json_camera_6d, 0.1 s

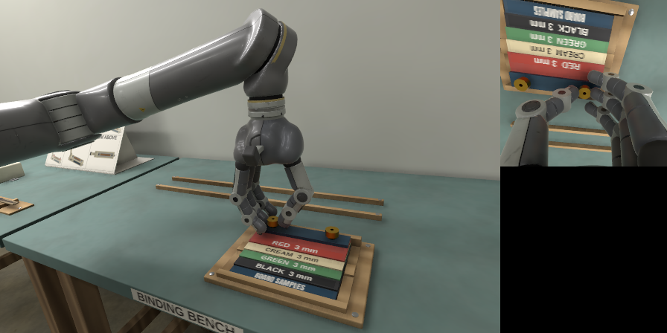R 42 86 512, 9 95 31, -92 -4 38, 17, tips 0 -20 176, 30 15 178, 0 21 178, -30 14 178. Base. Camera 302, -8 -95 -31
{"arm": {"position": [0.042, 0.086, 0.512], "rotation": [-0.372, 0.319, -0.872, -0.924, -0.040, 0.379], "gripper": 0.017, "thumb": [0.000, -0.020, 0.176], "index": [0.030, 0.015, 0.178], "middle": [0.000, 0.021, 0.178], "ring": [-0.030, 0.014, 0.178]}, "base": [0.000, 0.000, 0.000]}

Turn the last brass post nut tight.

{"arm": {"position": [0.042, 0.087, 0.512], "rotation": [-0.553, 0.305, -0.775, -0.829, -0.109, 0.548], "gripper": 0.002, "thumb": [0.000, -0.018, 0.175], "index": [0.030, 0.014, 0.178], "middle": [0.000, 0.018, 0.178], "ring": [-0.030, 0.013, 0.177]}, "base": [0.000, 0.000, -0.001]}
